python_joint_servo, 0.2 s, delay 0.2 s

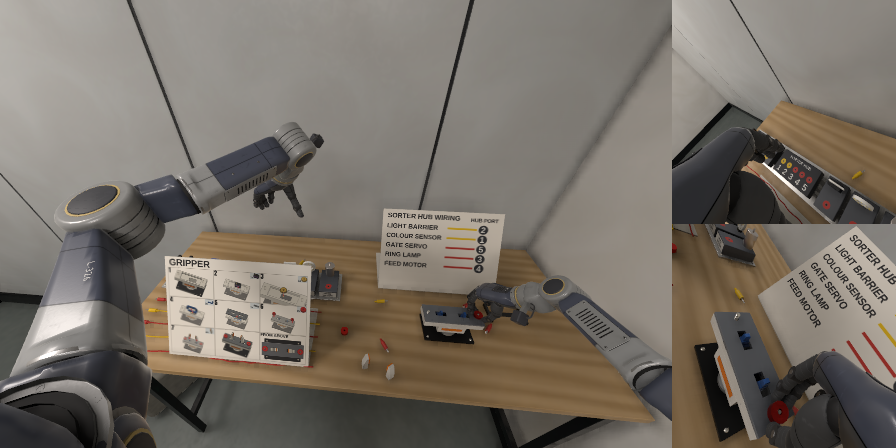R joints 46 68 -92 44 109 -50 -61, 621 -307 97, 0 0 -100, 70 71 0, 20, tips 15 28 125, 24 62 126, 6 63 126, -10 40 66, -21 39 60. L joints 33 99 -84 67 60 -98 101, 636 284 384, 13 -8 -99, -36 -93 3, 96, tips 15 12 123, 21 -106 124, 4 -106 125, -13 -107 122, -28 -104 102. Torso joints 700. Base. Camera 119 19 755, 77 18 -61, 22 -98 0
right.servo_j([0.794, 1.188, -1.607, 0.770, 1.903, -0.870, -1.065])
right.gripper.move(0.020)
right.move_thumb(0.015, 0.028, 0.125)
right.move_index(0.024, 0.062, 0.126)
right.move_middle(0.006, 0.063, 0.126)
right.move_ring(-0.010, 0.040, 0.066)
right.move_little(-0.021, 0.039, 0.060)
left.servo_j([0.576, 1.734, -1.470, 1.173, 1.041, -1.712, 1.770])
left.gripper.move(0.096)
left.move_thumb(0.015, 0.012, 0.123)
left.move_index(0.021, -0.106, 0.124)
left.move_middle(0.004, -0.106, 0.125)
left.move_ring(-0.013, -0.107, 0.122)
left.move_little(-0.028, -0.104, 0.102)
torso.move(0.700)
base.move(0.000, 0.000, 0.000)

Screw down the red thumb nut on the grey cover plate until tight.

right.servo_j([0.796, 1.188, -1.608, 0.770, 1.902, -0.871, -1.064])
right.gripper.move(0.001)
right.move_thumb(0.018, 0.057, 0.114)
right.move_index(0.022, 0.047, 0.121)
right.move_middle(0.006, 0.050, 0.120)
right.move_ring(-0.010, 0.040, 0.064)
right.move_little(-0.021, 0.039, 0.057)
